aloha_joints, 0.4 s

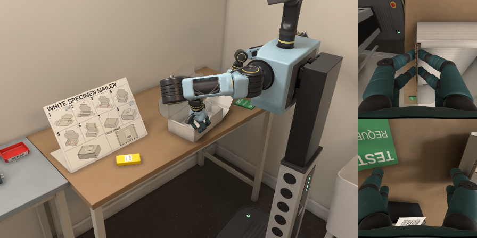R joints 47 70 -70 110 82 -62 -53, 419 -255 68, 6 30 -95, 2 95 30, 112, tips 19 -66 131, 19 66 131, -19 66 132, -19 -66 131. L joints 88 51 -121 122 75 -48 -107, 348 117 61, -1 -27 -96, 100 -2 0, 0, tips 18 6 130, 19 -6 130, -19 -6 130, -19 6 130. Torso joints 800. Base. Camera -428 1284 991, 52 -67 -53, -78 -62 1
[1.540, 0.883, -2.117, 2.138, 1.313, -0.845, -1.872, 0.00, 0.018, 0.006, 0.130, 0.019, -0.006, 0.130, -0.019, -0.006, 0.130, -0.019, 0.006, 0.130, 0.827, 1.228, -1.228, 1.915, 1.438, -1.079, -0.930, 1.00, 0.019, -0.066, 0.131, 0.019, 0.066, 0.131, -0.019, 0.066, 0.132, -0.019, -0.066, 0.131, 0.800, 0.000, 0.000, 0.000]

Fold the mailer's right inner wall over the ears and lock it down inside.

[1.532, 0.804, -2.117, 2.110, 1.278, -0.899, -1.794, 0.00, 0.018, -0.018, 0.114, 0.019, 0.028, 0.104, -0.019, 0.029, 0.102, -0.019, -0.028, 0.104, 0.840, 1.197, -1.212, 1.968, 1.425, -1.081, -0.856, 0.64, 0.019, -0.043, 0.136, 0.019, 0.032, 0.137, -0.019, 0.032, 0.137, -0.019, -0.032, 0.137, 0.799, 0.000, 0.000, 0.000]
